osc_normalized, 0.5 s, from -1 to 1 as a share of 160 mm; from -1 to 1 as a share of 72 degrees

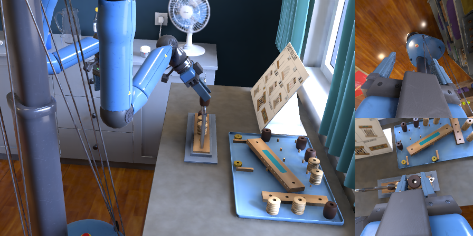R 433 -200 222, 49 -42 -76, -65 -76 0, 36. L 256 233 106, 0 0 -100, 10 -100 0, 94. Base. Camera -476 -1188 832, 55 69 -47, 80 -60 4

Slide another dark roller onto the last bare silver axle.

[0.004, -0.001, -0.495, 0.000, 0.000, 0.000, 0.44, 0.000, 0.000, 0.000, 0.000, 0.000, 0.000, -1.00, 0.000, 0.000, 0.000]
